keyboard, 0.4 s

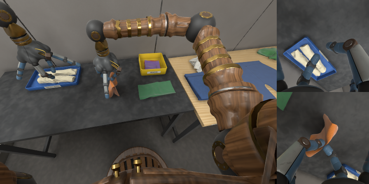R -169 490 455, 0 100 0, -100 0 -3, 0, tips 0 -6 176, 139 0 161, 0 13 174, -140 0 161. L -480 425 435, 0 100 -1, 34 -1 -94, 30, tips 0 25 179, 146 0 157, 0 -25 179, -146 0 158. Base. Head -10 54. Camera 648, 0 81 58, 100 0 0

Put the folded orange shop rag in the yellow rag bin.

R> d33 r3 w11 e10 L> x1
